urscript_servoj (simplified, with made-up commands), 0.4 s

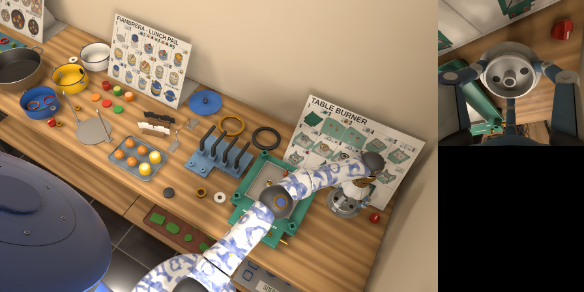R joints 7 75 -68 39 64 88 100, 644 -267 939, 0 1 -100, -79 -61 -1, 84, tips 0 -52 146, 42 23 147, -44 25 147. Torso joints 552. Base. Camera -85 -157 2079, 50 29 -81, 50 -86 1
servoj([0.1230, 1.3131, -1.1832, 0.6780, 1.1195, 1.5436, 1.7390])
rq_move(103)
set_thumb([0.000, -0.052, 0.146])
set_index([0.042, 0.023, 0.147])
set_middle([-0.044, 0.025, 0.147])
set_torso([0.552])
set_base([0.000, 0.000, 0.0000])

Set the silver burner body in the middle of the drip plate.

servoj([-0.0164, 1.2306, -1.2372, 0.8618, 1.1086, 1.5573, 1.6984])
rq_move(130)
set_thumb([0.000, -0.033, 0.144])
set_index([0.014, 0.008, 0.139])
set_middle([-0.014, 0.009, 0.139])
set_torso([0.551])
set_base([0.000, 0.000, 0.0002])
